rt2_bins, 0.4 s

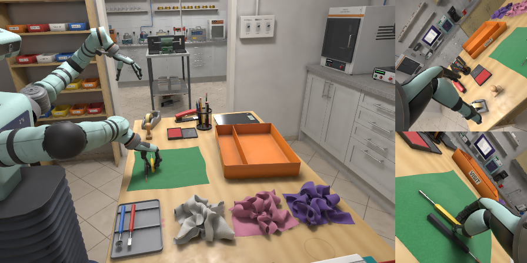R 550 -1 925, 5 1 -100, 100 7 5, 8, tips 12 29 105, 17 49 105, 3 49 106. L 463 317 1196, 0 0 -100, -100 0 0, 81, tips 13 10 103, 18 -89 104, 3 -90 105. Base. Camera 625 -868 1448, 11 90 -41, 99 -13 -3

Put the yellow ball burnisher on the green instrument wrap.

0 130 129 128 128 128 128 213 128 122 129 128 132 129 128 132 129 128 128 128 128 128 128 0 128 128 128 128 128 128 128 128 128 128 128 128
